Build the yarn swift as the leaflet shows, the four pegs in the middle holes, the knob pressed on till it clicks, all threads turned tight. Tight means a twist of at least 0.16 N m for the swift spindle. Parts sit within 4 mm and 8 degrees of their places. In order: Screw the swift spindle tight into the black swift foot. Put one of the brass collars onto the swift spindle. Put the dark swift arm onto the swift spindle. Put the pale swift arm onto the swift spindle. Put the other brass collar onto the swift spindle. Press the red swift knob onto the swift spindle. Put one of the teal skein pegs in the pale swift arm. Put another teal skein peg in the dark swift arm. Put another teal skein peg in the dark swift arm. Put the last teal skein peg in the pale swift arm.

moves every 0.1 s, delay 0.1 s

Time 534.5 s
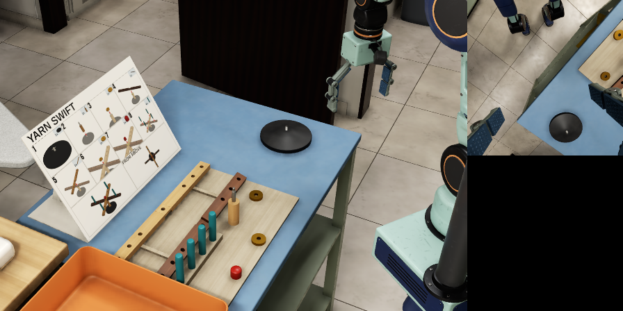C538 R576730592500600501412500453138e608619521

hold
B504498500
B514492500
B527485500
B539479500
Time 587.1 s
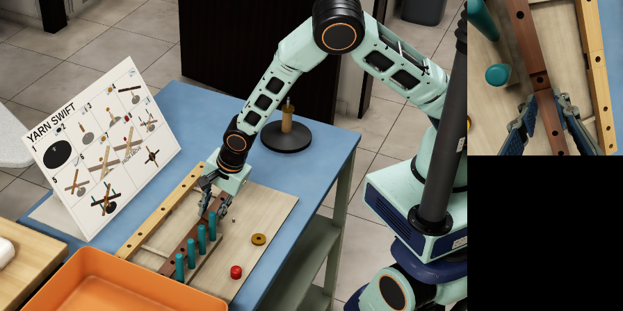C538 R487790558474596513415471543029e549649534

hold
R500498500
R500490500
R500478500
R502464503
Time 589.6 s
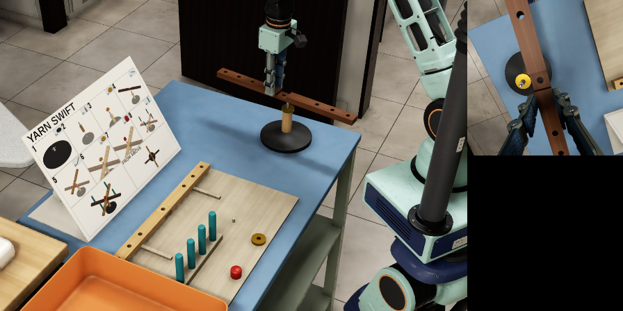C538 R529751646499600499447498415029e581638589

R505515510
R501510502
R500503500
hold
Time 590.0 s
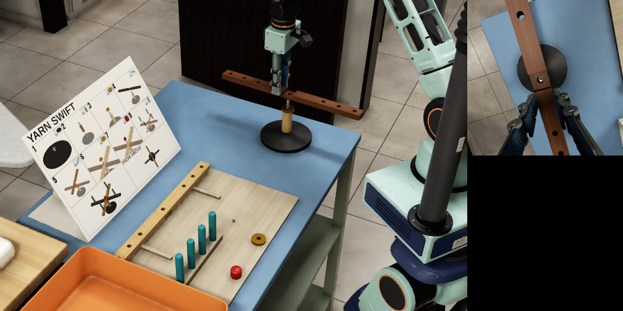C538 R533757653500600500450500413029e581642594

hold
hold
hold
R500499499
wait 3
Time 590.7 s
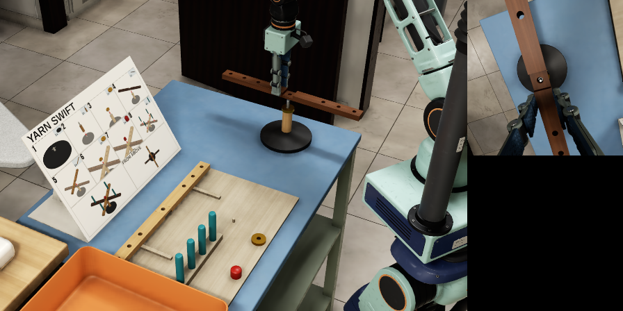C538 R533757652500600500450500413029e581642593

R499501501
R498502502
R498506501
R499510500
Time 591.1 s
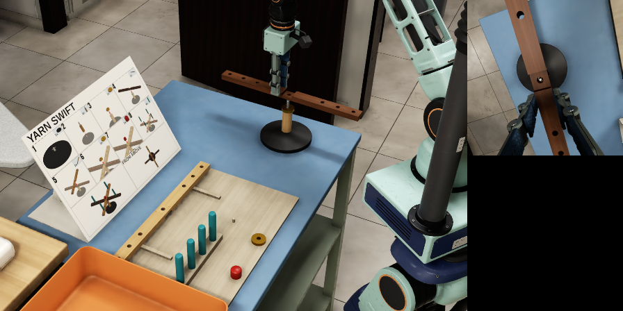C538 R532758653500600500450500413029e580643594

R500509500
R500507500
R499508500
R499510500
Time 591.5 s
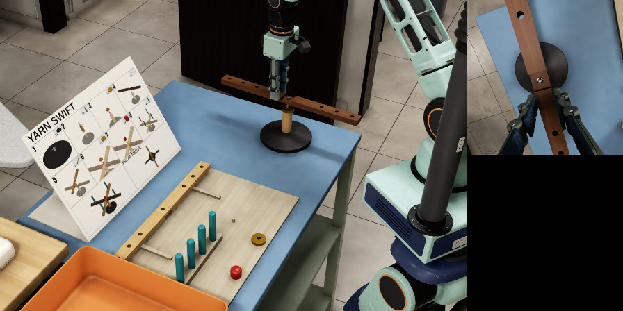C538 R532762653500600500450500413029e579645595

R499511499
R499510499
R499507499
hold
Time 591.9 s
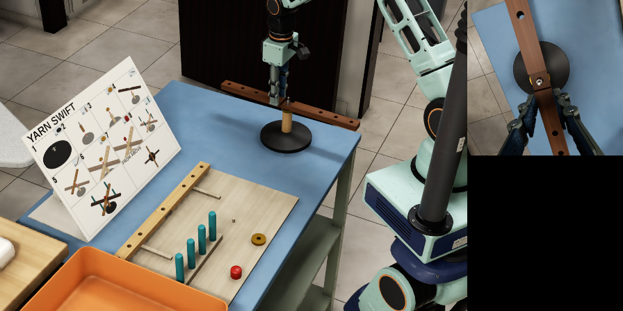C538 R532766653500600500450500413029e578647596

R499500499500500500500
hold
R500500499500500500517
hold
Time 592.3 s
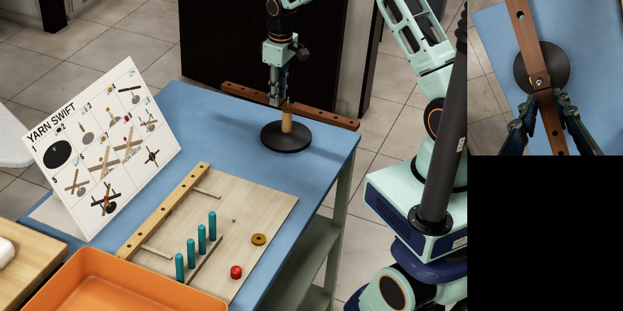C538 R532766653500600500451500413032e578647596

R500500500
hold
hold
hold
R500498500
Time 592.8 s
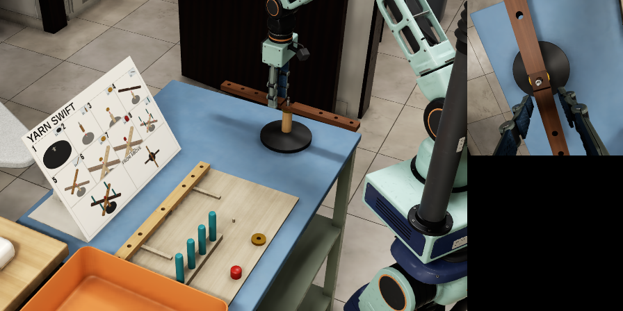C538 R532766653500600500450500413046e578647596

R500490500
R498480499
R491472490500502500500
R482471479499506500500
